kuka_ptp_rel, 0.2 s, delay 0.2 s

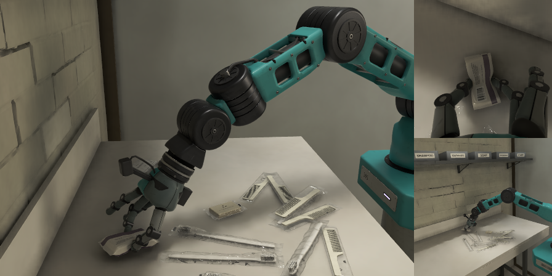R joints -26 59 64 4 21 88, 707 318 22, 55 20 -81, 42 -91 6, 26, tips 0 -23 121, 19 76 116, 0 18 122, -19 76 116. Camera 629 964 416, -7 -94 -32, -100 8 0

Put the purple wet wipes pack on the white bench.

GRIP(11.5)
